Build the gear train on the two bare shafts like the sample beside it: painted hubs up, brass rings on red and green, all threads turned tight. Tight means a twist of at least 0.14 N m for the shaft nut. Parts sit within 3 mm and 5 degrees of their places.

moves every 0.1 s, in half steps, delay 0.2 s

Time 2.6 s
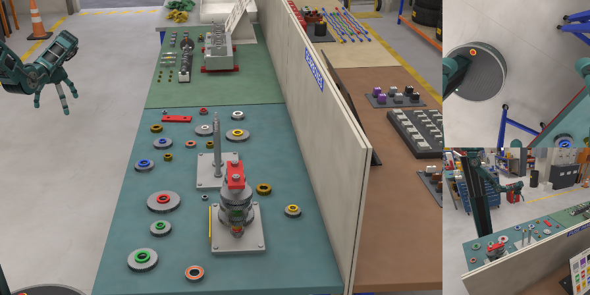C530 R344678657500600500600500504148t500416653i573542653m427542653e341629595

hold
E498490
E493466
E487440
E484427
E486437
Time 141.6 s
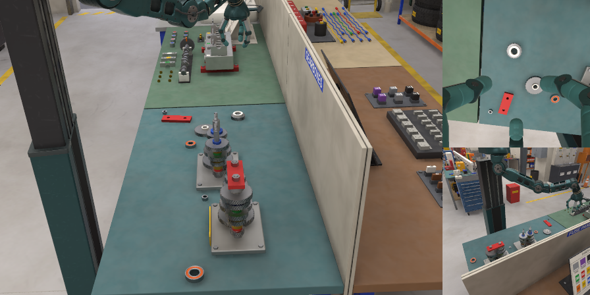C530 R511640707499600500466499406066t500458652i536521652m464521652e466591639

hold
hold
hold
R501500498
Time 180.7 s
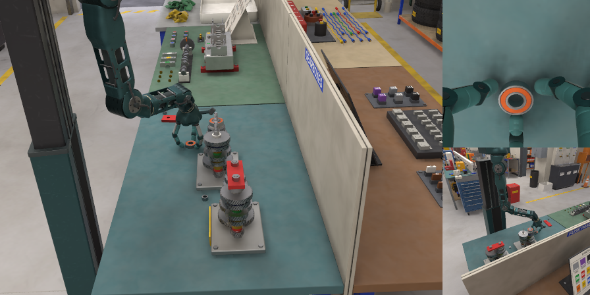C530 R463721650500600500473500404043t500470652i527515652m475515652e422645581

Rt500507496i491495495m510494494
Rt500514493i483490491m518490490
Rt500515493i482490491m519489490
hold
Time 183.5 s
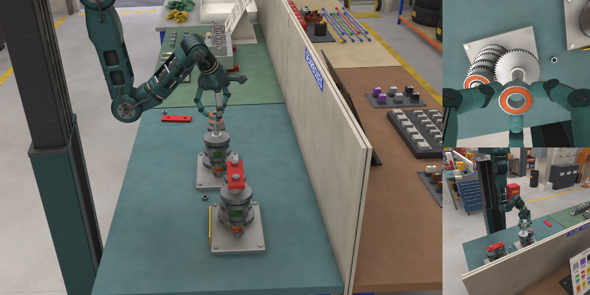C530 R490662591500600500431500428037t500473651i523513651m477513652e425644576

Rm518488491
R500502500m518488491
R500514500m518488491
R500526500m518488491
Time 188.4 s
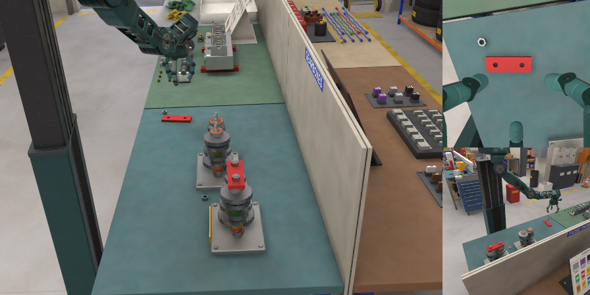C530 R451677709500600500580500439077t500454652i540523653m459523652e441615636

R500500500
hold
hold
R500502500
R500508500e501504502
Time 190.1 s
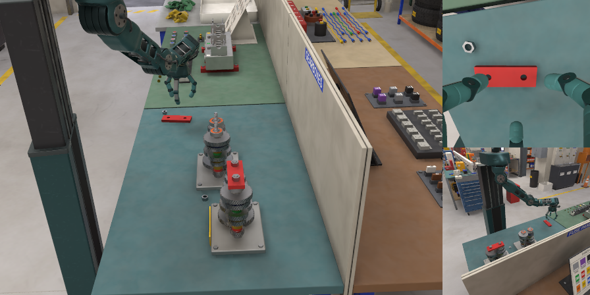C530 R451700709500600500580500439077t500454652i540523653m459523652e441635637

R500536500e500538500
R500534500e500538500
R501528498e500540500
R501514498e500528500
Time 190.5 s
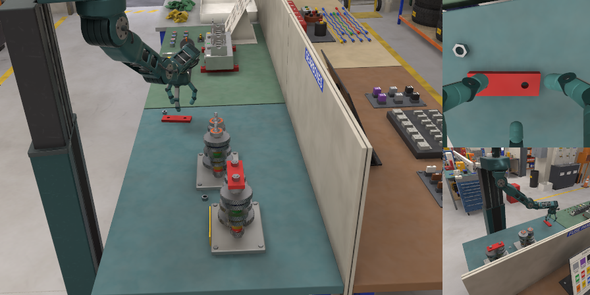C530 R451708709500600500580500439077t500454652i540523653m459523652e441643637

Re500510500
hold
hold
hold
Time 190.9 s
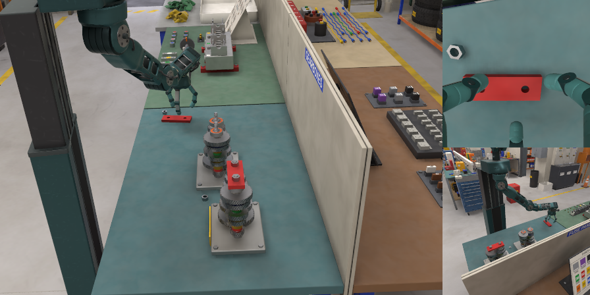C530 R451710709500600501580500439077t500454652i540523653m459523652e441647636

R498520499
R498540499498500499500
R498544499
R499540502
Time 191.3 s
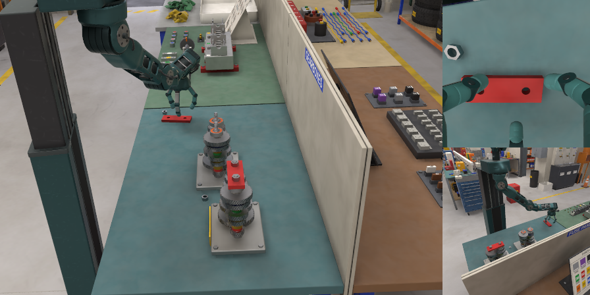C530 R450715708500600499580499439077t500454652i540523653m459523652e441646637

R500530500
R500518500
hold
hold
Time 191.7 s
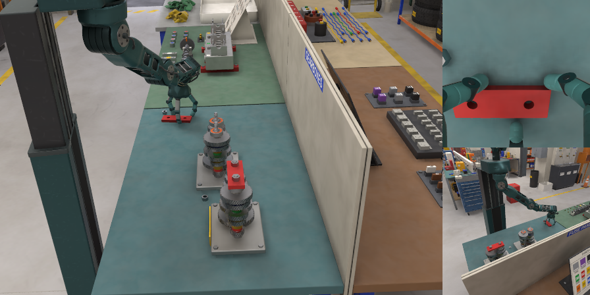C530 R450721709500600500580499439076t500454652i540523652m459523652e442643639

Rt500503500i498499500m502499500
Rt500508500i493496500m507496500
Rt500512500i490494500m510494500
Rt500511500i490494500m510494500
R499502498t500503499i496497499m504498499
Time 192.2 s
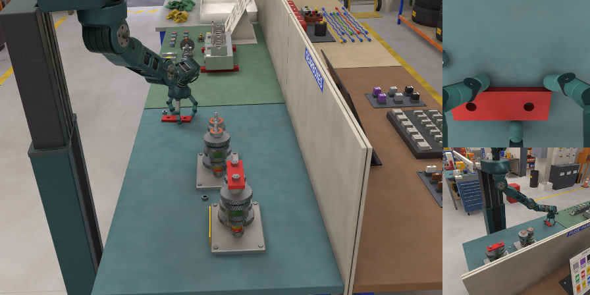C530 R451721709501600500580499439063t500461653i535520653m465520652e442643639

Rt500505498i494496498m508495498
Rt500508497i490494496m512493496
hold
hold
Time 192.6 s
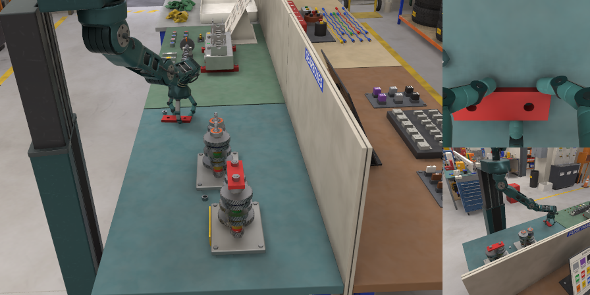C530 R450721708500600499580499439056t500465652i530517652m467519652e442643639

hold
R502488501
R502476499502502501500i493496498
R510470488502506501500
R516472474499508502500
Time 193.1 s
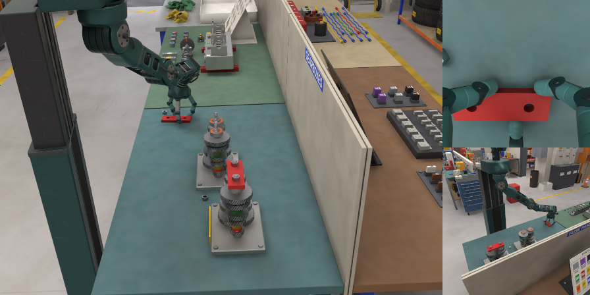C530 R451719708500600499579499439054t500467651i529517651m466520652e441645638

R527482454499514502500
R533490439500518500500
R537488426498522499500
R538480422498522499500
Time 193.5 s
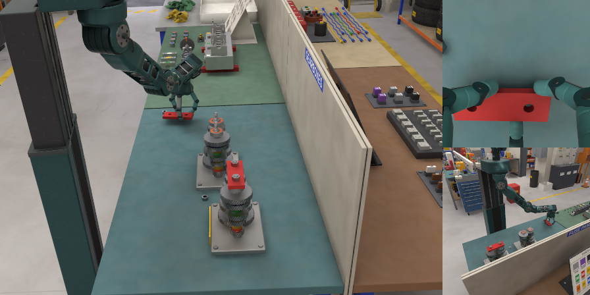C530 R456715699499600500573500431054t500467651i529516651m466520652e441655627

R541480412500524500500
R544480405500528500500
R543480400500528500500
R541478400498528499500
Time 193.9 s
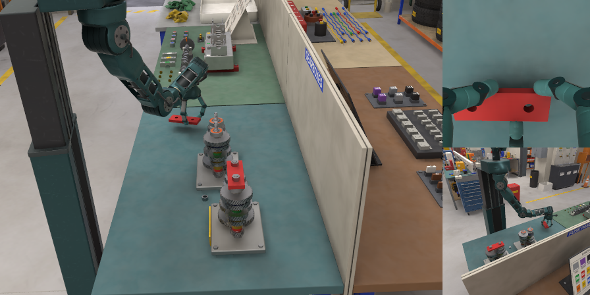C530 R464711682499600500561500420054t500467651i529516651m466520652e440666611

R539476399498528499500
R539476399498530499500
R538478403500528500500
R535480412499526502500
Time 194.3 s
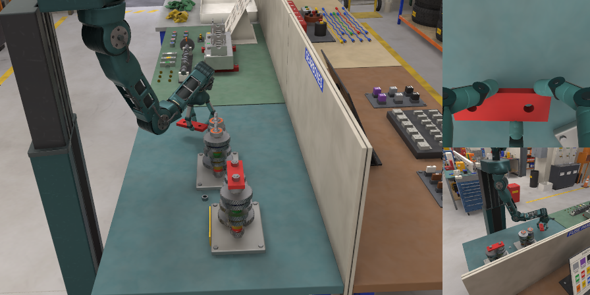C530 R473706660500600500542500409054t500467651i529516651m466520652e438672597

R527484431499520502500
R518488453499514502500
R509494478
R504496495
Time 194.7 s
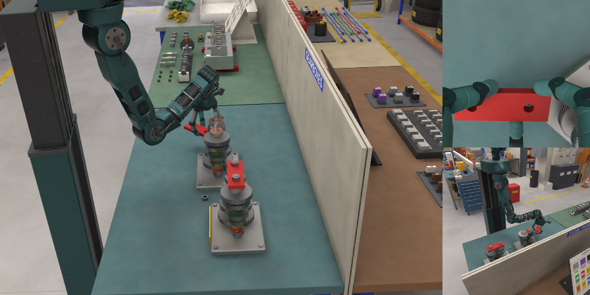C530 R479703642498600501525501403054t500467651i529516651m466520652e436674589

hold
hold
hold
R500492500
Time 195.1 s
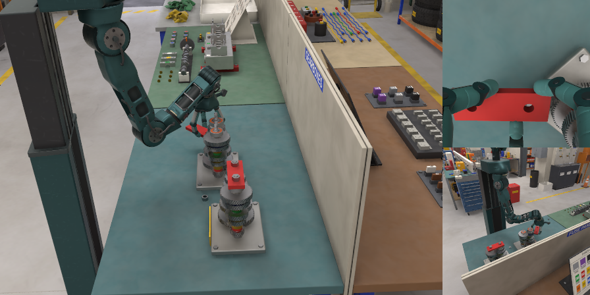C530 R480702641498600500524501403054t500467651i529516651m466520652e436674589

R500478500e502482501
R500464500e500464500
R500454500e500456500
R498450499e504456501
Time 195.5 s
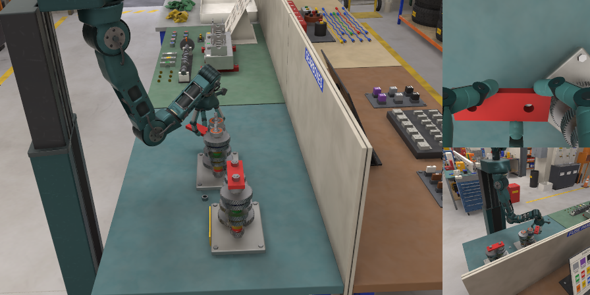C530 R480699641498600500524501403054t500467651i528516651m466520652e437670589

R500450500e503458503
R500456500e502460501
R500460500e500460500
R500462500e500460500
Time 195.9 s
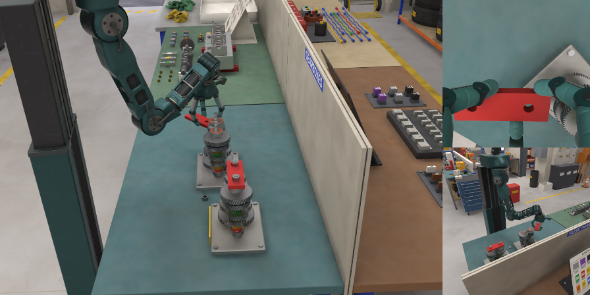C530 R480688641498600500524501403054t500467651i528516651m466520652e437660590

R500462500e500460500
R500460500e500460500
R500460500e500460500
R500460500e500460500
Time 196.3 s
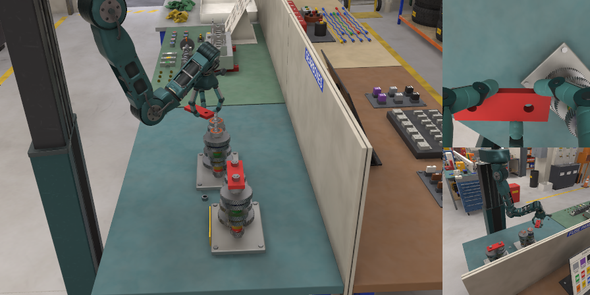C530 R480680641498600500524501403054t500467651i528516651m466520652e437651590

R498462499e498460499
R498470499e495460496
R500484500e497474497
hold
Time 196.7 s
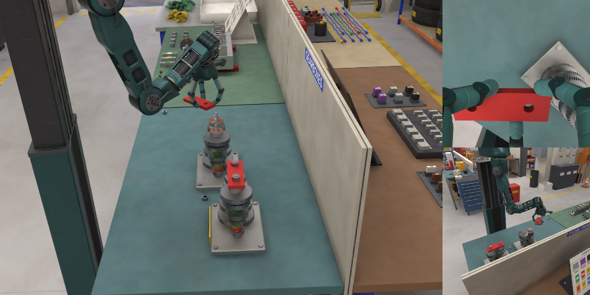C530 R480671641498600500524501403054t500467651i528516651m466520652e437643589

hold
hold
hold
R501494496500502500500
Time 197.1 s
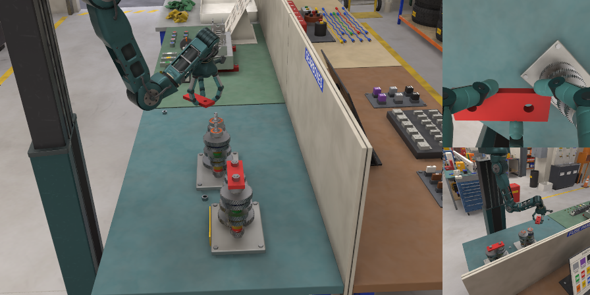C530 R480670641498600500524501403054t500467651i528516651m466520652e436642589

R509486478501510498500
R519478451501520498500
R529466425501532498500
R535460406498542499500
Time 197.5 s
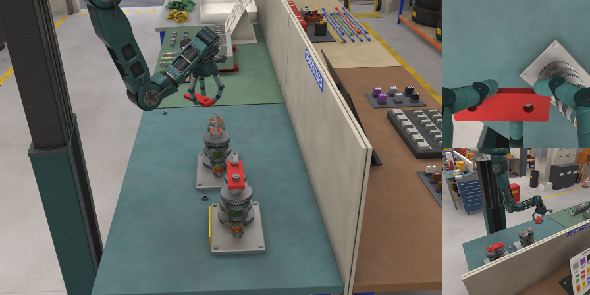C530 R481669638499600501518501402054t500467651i528516651m466520652e436642587

R536468396498546501500
R533482393499550502500
R527492391498552499500
R519496395498550499500
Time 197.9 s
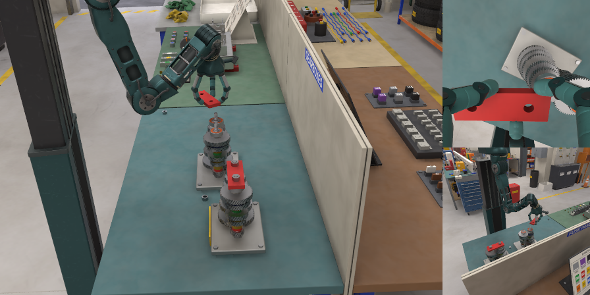C530 R489662617499600501487501401054t500467651i528516651m466520652e435643581

R512502418498540501500
R506508445497528503500
R504506474
R500502492498504501500
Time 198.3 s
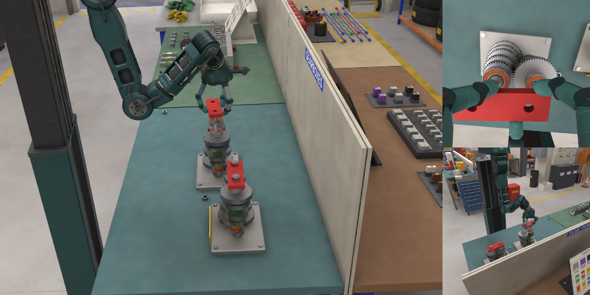C530 R492662597499600501455500411054t500467651i528516651m466520652e432644577

hold
R499498502
R499500502
R500512500502500499500
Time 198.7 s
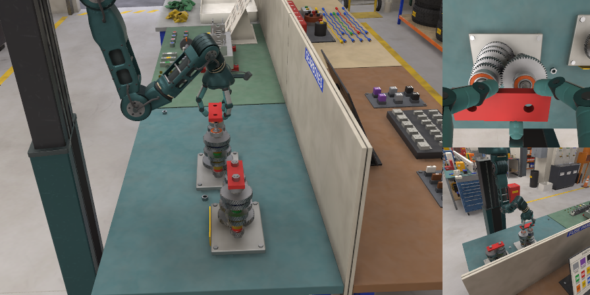C530 R492662595498600500452499412054t500467651i528516651m466520652e432644577

R501524498506502500500
R502522499
R502516501
R500512500
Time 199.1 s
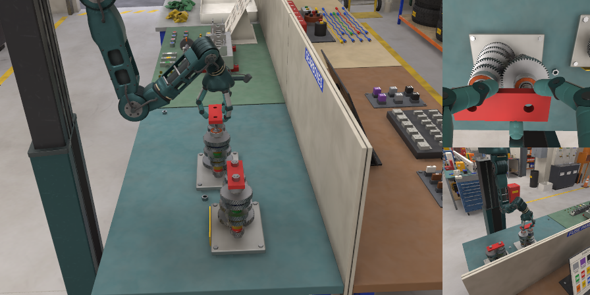C530 R493666595498600502451501413054t500467651i528516651m466520652e429644576

R498510499
hold
R500500500
hold
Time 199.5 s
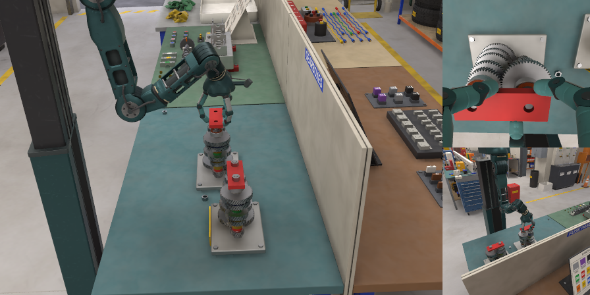C530 R493668595498600502451501413054t500467651i528516651m466520652e428644576

hold
R500510500
R500522500
R498522499
R500516500t500503499i495498499m509495498
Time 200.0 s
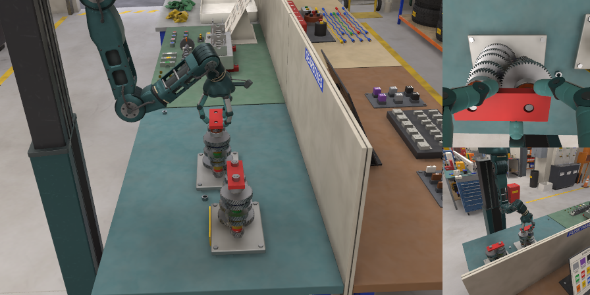C530 R493670595498600502451501413054t500467651i528516651m466520652e427644576

R500508500t500501500i498499500m503498500
Rt500499500i501500500m499500500
Rt500498500i502501500
Rt500498500i502501500m499501500
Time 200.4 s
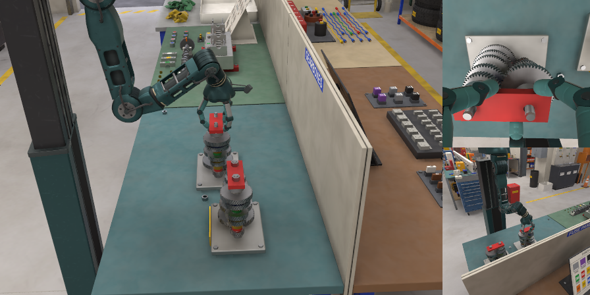C530 R493673595498600502451501413055t500467651i529516651m464521653e426644576

Rt500497500i503502500m499501500
Rt500493501i506504501m496503500
Rt500489501i510506501m492504500
Rt500490501m495503500
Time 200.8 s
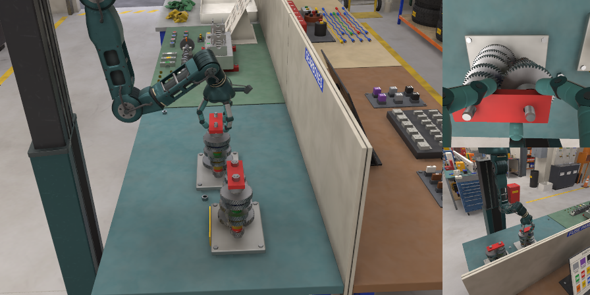C530 R493673595498600502451501413062t500462652i532519651m462522652e426644576

Rm498501500
Ri503502500
hold
hold
hold
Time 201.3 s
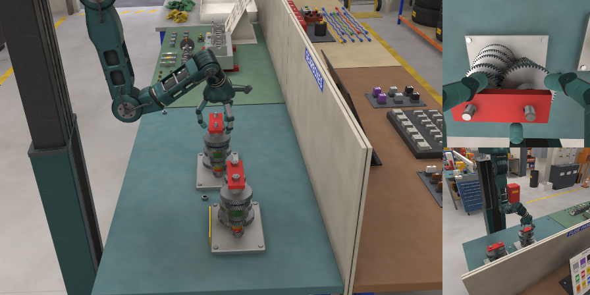C530 R493673595498600502451501413079t500453653i541524652m458524652e426644576

R501476498
R501454496
R505456485500498500500
R505472468498496499500t500503500i498499501m502499500
R505496443499496498500t500509500i493496501m507496500
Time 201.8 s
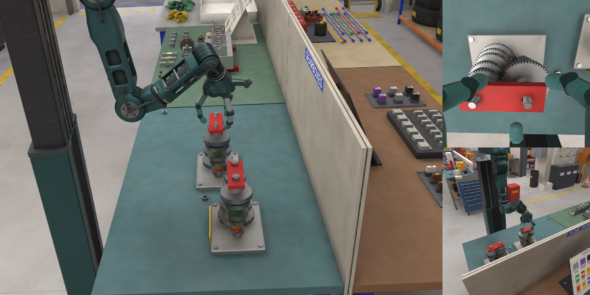C530 R493665593498600502452501412079t500453653i541524652m458524653e430644576

R505514422497494497500t500512500i490494500m510494500
R504524409499494498500t500512500i489494500m510494500
R503526407501496496500t500512500i489494500m511494500
R486542416501494498500t500512500i489494500m511494500
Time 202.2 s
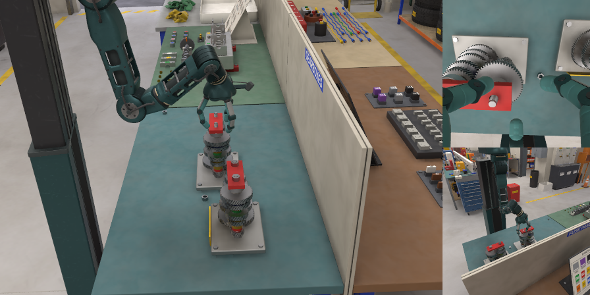C530 R494668578500600501455501411058t500464653i532519653m466519653e430644573

R467562429500490500500t500505500i491495500m511494500
R449576441498488499500t500505500i495497500m505497500
R440582450496486499500t500501499i499499499m501499499
R445580467496484499500t500506499i495497498m504497498
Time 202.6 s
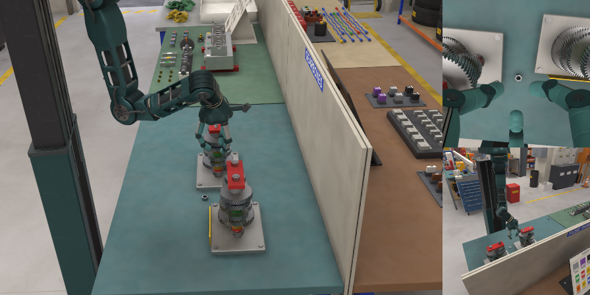C530 R488680561502600502461503408034t500475653i522512653m478513653e424644572

R458576485498484501500t500501500i498499500m502499500
R480580511497482503500t500502499i497498499m503498499
R497582530498482501500t500505498i493496497m507496497
R501570532498486501500t500499501i501501501m500500501
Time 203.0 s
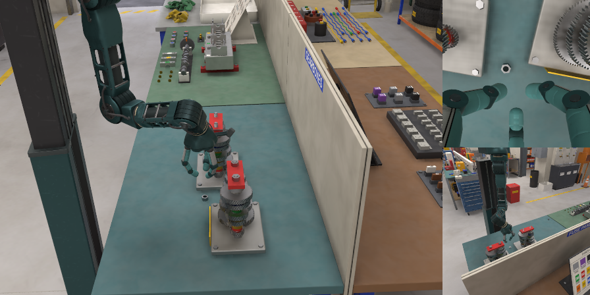C530 R479698558501600501473501404028t500478652i519511652m480511652e418645575

R501552523499492502500
R501526511500496500500
Rt500499500
R500500500
